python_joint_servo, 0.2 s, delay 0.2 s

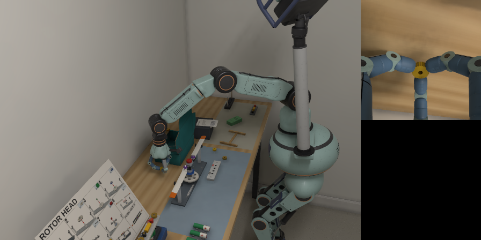R joints -34 57 60 -5 56 -36, 520 372 38, 0 1 -100, 30 95 1, 16, tips 0 -16 132, 14 8 132, -14 8 132. Torso joints 271. Base. Camera -67 1576 1040, 32 -81 -48, -94 -34 -6
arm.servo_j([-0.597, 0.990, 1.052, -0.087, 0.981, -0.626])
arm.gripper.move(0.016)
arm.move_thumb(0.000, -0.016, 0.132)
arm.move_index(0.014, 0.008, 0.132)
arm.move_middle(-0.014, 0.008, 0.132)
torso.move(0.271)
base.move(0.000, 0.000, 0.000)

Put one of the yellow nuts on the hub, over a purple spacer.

arm.servo_j([-0.667, 0.966, 0.865, -0.084, 1.200, -1.220])
arm.gripper.move(0.001)
arm.move_thumb(0.000, -0.012, 0.129)
arm.move_index(0.007, 0.004, 0.127)
arm.move_middle(-0.008, 0.005, 0.128)
